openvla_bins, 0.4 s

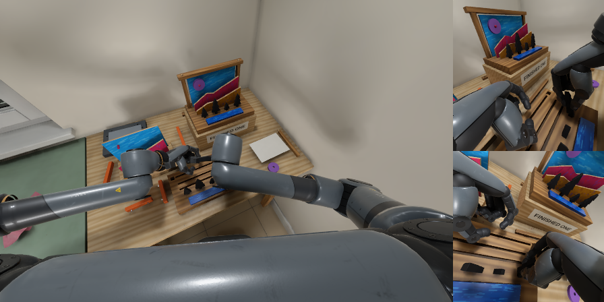R -15 70 623, 1 75 67, -1 -67 75, 0, tips 17 37 123, 24 56 124, 6 45 64, -14 43 56. L -117 55 631, 50 57 66, -17 80 -57, 8, tips 18 -29 108, 25 -64 109, 6 -44 75, -13 -40 66. Base. Head -4 57. Camera 638, 0 -54 -84

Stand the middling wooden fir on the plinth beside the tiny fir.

127 127 130 130 127 129 0 128 128 128 128 128 128 128 128 128 128 128 128 128 128 128 128 128 128 22 128 128 128 128 128 128 128 128 128 128 128 128 128 128 128 128 128
